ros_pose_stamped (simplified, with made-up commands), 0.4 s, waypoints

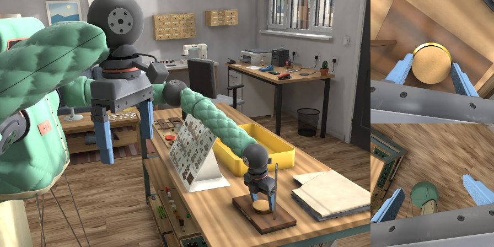R 587 -654 520, 0 0 -100, -43 -90 0, 110. L 943 -106 49, 18 16 -97, 64 -77 0, 70. Base. Camera 707 -1216 742, -3 95 -32, 100 2 -5
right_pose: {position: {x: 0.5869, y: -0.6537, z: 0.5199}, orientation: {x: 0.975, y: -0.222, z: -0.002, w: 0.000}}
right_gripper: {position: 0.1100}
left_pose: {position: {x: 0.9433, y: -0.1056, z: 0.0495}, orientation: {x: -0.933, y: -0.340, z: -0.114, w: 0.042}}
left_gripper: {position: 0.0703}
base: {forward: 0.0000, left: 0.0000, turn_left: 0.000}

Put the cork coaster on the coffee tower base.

right_pose: {position: {x: 0.5871, y: -0.6536, z: 0.5198}, orientation: {x: 0.975, y: -0.222, z: -0.002, w: 0.000}}
left_pose: {position: {x: 0.9436, y: -0.1054, z: 0.0434}, orientation: {x: -0.933, y: -0.340, z: -0.114, w: 0.042}}
left_gripper: {position: 0.0605}
base: {forward: 0.0000, left: 0.0000, turn_left: 0.001}
